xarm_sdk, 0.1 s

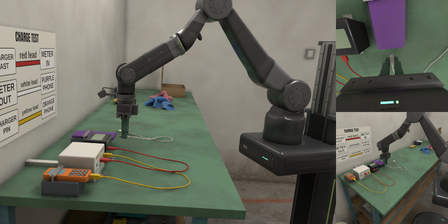R 647 -137 55, -1 0 -100, -33 -94 0, 12. Base. Camera 849 893 368, -32 -92 -21, -95 32 6
arm.set_servo_cartesian([647.4, -137.5, 55.2, 179.9, 0.4, -19.1])
arm.set_gripper_position(93)
base.move(0.0, 0.0, 0.0)

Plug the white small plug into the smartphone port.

arm.set_servo_cartesian([650.8, -138.9, 54.5, 180.0, 0.0, -19.5])
arm.set_gripper_position(0)
base.move(-0.1, 0.0, 0.0)
